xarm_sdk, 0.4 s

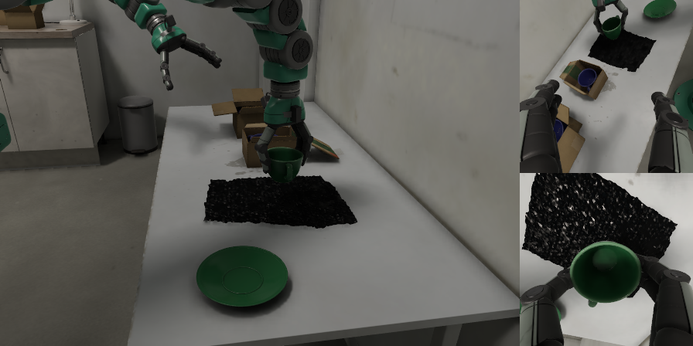R 743 133 97, 2 1 -100, 91 42 2, 67, tips 0 -44 145, 12 41 147, -12 40 147. L 558 428 235, 52 -53 -67, -84 -44 -31, 126, tips 0 75 145, 12 -74 147, -12 -74 147. Camera 564 -649 447, 14 89 -43, 99 -16 1
right.set_servo_cartesian([742.5, 133.3, 97.0, 178.8, 0.1, 115.1])
right.set_gripper_position(450)
right.move_thumb(0.0, -43.6, 144.8)
right.move_index(11.5, 40.7, 146.5)
right.move_middle(-11.5, 39.6, 146.5)
left.set_servo_cartesian([558.0, 428.4, 235.1, -155.4, -42.2, -79.6])
left.set_gripper_position(850)
left.move_thumb(0.0, 75.1, 145.4)
left.move_index(11.5, -74.1, 146.5)
left.move_middle(-11.5, -74.1, 146.5)

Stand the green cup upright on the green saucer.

right.set_servo_cartesian([703.3, 50.2, 100.9, 179.2, 0.0, 115.1])
right.set_gripper_position(351)
right.move_thumb(0.0, -15.8, 140.2)
right.move_index(11.5, 14.9, 141.5)
right.move_middle(-11.5, 13.8, 141.5)
left.set_servo_cartesian([558.0, 428.3, 235.0, -155.4, -42.2, -79.6])
